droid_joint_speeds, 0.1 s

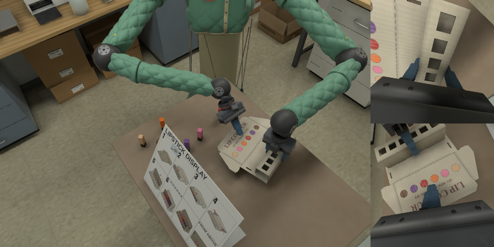R joints 79 25 -95 107 -133 55 51, 766 151 926, 46 45 -76, 70 -72 0, 0. L joints 63 44 -63 92 67 -98 11, 855 297 917, 3 5 -100, 51 86 6, 57. Torso joints 697. Base. Camera 1461 98 1931, -58 -15 -80, -14 99 -8

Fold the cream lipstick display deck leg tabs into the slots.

[-0.03, 0.16, 0.01, 0.18, -0.04, 0.02, 0.00, 1.00, 0.13, 0.04, 0.08, -0.17, 0.07, -0.10, -0.21, 0.57, 0.000, 0.000, 0.001, 0.01]
